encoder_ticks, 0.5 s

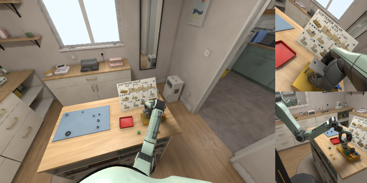R joints 53 20 99 20 -88 -30, 474 -412 125, 0 0 -100, 95 -31 0, 46, tips 20 22 149, 28 87 150, 5 88 150, -16 82 145. Torso joints 718. Camera 68 -46 860, 63 -40 -67, -54 -84 -1
2652,2271,3177,2270,1046,1702,46,20,22,149,28,87,150,5,88,150,-16,82,145,718

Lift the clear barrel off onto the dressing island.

2646,2340,3267,2271,898,1758,31,21,36,147,27,79,149,5,83,149,-16,83,145,718
